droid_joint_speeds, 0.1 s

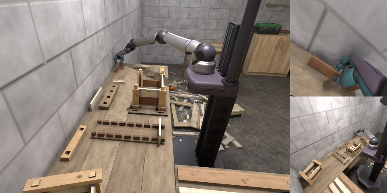R joints 44 85 -2 23 -135 -44 114, 691 -469 41, 14 0 -99, 99 -5 14, 12, tips 15 34 125, 24 60 126, 6 61 125, -10 40 66, -21 39 59. Torso joints 719. Base. Camera 326 1038 606, 7 -86 -51, -100 -9 3

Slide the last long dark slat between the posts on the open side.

[0.00, 0.01, 0.00, -0.01, 0.01, 0.00, 0.00, 0.97, 0.000, 0.017, 0.000, 0.000, -0.020, 0.000, 0.000, -0.016, 0.000, 0.000, 0.000, 0.000, 0.000, 0.000, 0.000, 0.000, 0.000, 0.000, 0.00]
